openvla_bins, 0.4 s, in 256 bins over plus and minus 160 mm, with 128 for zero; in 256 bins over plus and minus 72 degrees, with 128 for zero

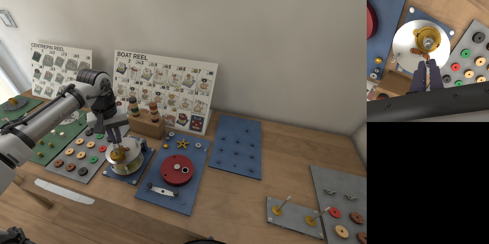R -233 60 610, 0 73 68, -93 25 -28, 8. Base. Head 18 43. Camera 602, 0 -73 -68

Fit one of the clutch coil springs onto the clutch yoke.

128 138 137 128 128 128 17 128 128 128 128 128
